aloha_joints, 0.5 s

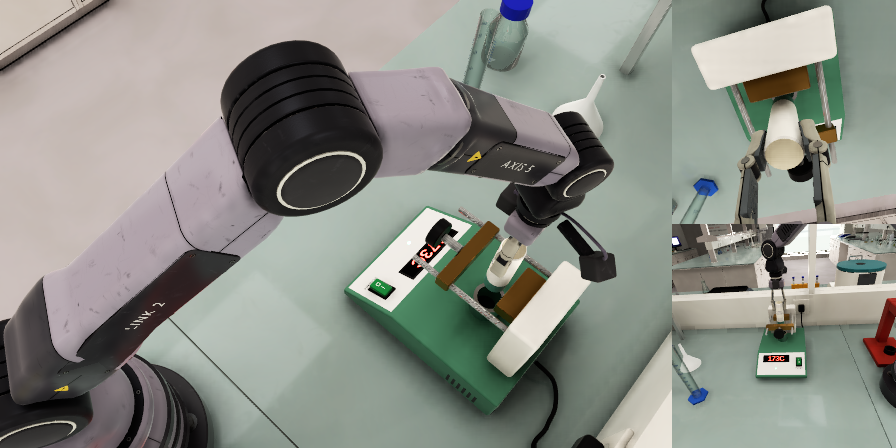R joints -18 43 85 0 52 63, 479 159 233, -1 0 -100, -70 -71 1, 29. Camera 268 -144 889, 1 47 -88, 100 -4 -1
[-0.321, 0.751, 1.491, 0.000, 0.908, 1.098, 0.31]

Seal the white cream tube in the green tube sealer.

[-0.316, 0.804, 1.512, 0.000, 0.833, 1.093, 0.00]
